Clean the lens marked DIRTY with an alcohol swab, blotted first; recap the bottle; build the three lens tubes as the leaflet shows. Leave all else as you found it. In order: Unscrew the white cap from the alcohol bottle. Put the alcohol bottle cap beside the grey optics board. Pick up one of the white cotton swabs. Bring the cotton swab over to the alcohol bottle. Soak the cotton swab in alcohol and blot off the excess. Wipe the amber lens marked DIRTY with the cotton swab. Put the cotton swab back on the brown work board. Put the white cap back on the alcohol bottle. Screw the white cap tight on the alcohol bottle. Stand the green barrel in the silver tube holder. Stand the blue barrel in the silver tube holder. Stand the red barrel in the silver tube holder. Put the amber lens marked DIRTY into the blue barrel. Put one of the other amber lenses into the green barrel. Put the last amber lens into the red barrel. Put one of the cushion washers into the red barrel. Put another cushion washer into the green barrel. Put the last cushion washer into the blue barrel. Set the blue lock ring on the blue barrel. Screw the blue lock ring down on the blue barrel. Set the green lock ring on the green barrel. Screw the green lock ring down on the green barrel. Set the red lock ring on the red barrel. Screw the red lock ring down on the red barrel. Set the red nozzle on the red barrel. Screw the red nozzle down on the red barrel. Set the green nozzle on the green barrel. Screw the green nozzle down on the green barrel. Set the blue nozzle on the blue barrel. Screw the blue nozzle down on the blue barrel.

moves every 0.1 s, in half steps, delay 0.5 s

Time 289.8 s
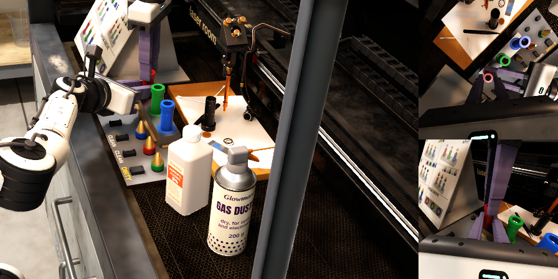C535 R480671541553532578583500444024e443635414 L478662538500600499471499404028e415599579

L500500500500438500500
L500500500500412500500e498494501
L498500501498396501500
L500500500498388501500
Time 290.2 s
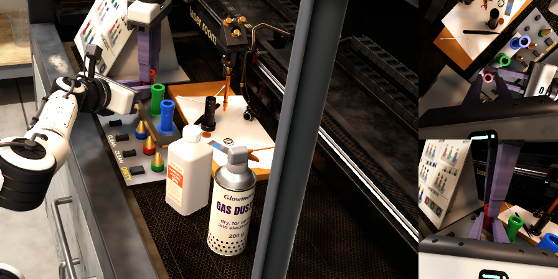C535 R480671541553532578583500444024e443635414 L478662538500600500471500404036e415599579

L500502500500386500500
L500500500500386500500e501490497
L500500500500386500500
L500498500500386500500
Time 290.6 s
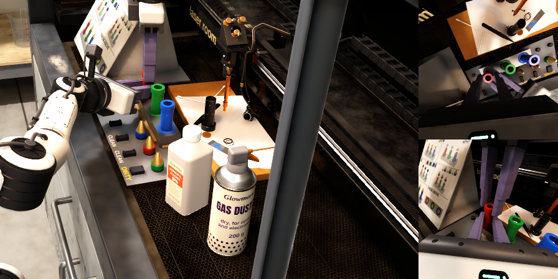C535 R480671541553532578583500444024e443635414 L478662538500600500523500403036e415598579

L500500500500386500500
L500500500500386500500
L500500500500386500500
L500500500499386498500e495496503
